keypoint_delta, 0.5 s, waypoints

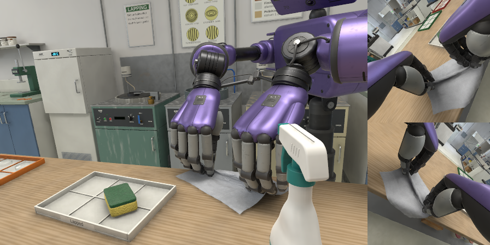R 50 346 739, 0 100 0, -40 1 -92, 0, tips 27 69 219, 37 93 220, 7 88 219, -22 88 213, -48 92 191. L 161 326 598, 0 100 0, 77 0 64, 0, tips 26 -72 218, 37 -94 220, 7 -89 219, -22 -88 213, -49 -92 191. Camera 373, -2 26 97, 100 7 0

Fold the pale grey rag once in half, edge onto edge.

R499485500498499498498499498t504542482i498479492m501490495r500500500l500500500 L499501499501499501501499501t504462484i498522491m501510495r500500500l500500500
